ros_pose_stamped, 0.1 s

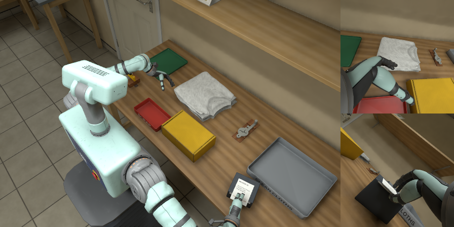R 343 -423 87, 66 21 -72, 68 23 69, 18, tips 12 25 105, 17 56 105, 3 55 105. L 495 222 222, -12 -77 -62, -88 -21 43, 81, tips 12 10 103, 18 -88 105, 3 -89 105. Base. Camera -132 -576 1269, 38 49 -78, 75 -66 -4
right_pose: {position: {x: 0.3426, y: -0.4231, z: 0.0871}, orientation: {x: 0.543, y: 0.751, z: 0.302, w: 0.222}}
right_gripper: {position: 0.0176}
right_thumb: {thumb_x: 0.0124, thumb_y: 0.0254, thumb_z: 0.1048}
right_index: {index_x: 0.0174, index_y: 0.0564, index_z: 0.1051}
right_middle: {middle_x: 0.0032, middle_y: 0.0547, middle_z: 0.1051}
left_pose: {position: {x: 0.4949, y: 0.2220, z: 0.2223}, orientation: {x: 0.758, y: -0.487, z: 0.176, w: 0.396}}
left_gripper: {position: 0.0806}
left_thumb: {thumb_x: 0.0124, thumb_y: 0.0104, thumb_z: 0.1033}
left_index: {index_x: 0.0179, index_y: -0.0880, index_z: 0.1046}
left_middle: {middle_x: 0.0031, middle_y: -0.0893, middle_z: 0.1049}
base: {forward: 0.0000, left: 0.0000, turn_left: 0.000}

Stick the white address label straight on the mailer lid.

right_pose: {position: {x: 0.3413, y: -0.4230, z: 0.0885}, orientation: {x: 0.543, y: 0.751, z: 0.302, w: 0.222}}
right_gripper: {position: 0.0091}
right_thumb: {thumb_x: 0.0124, thumb_y: 0.0303, thumb_z: 0.1047}
right_index: {index_x: 0.0174, index_y: 0.0524, index_z: 0.1051}
right_middle: {middle_x: 0.0032, middle_y: 0.0497, middle_z: 0.1051}
left_pose: {position: {x: 0.4948, y: 0.2220, z: 0.2223}, orientation: {x: 0.758, y: -0.487, z: 0.176, w: 0.396}}
left_thumb: {thumb_x: 0.0126, thumb_y: 0.0101, thumb_z: 0.1034}
left_index: {index_x: 0.0179, index_y: -0.0894, index_z: 0.1045}
left_middle: {middle_x: 0.0031, middle_y: -0.0894, middle_z: 0.1049}
base: {forward: 0.0001, left: -0.0001, turn_left: 0.000}
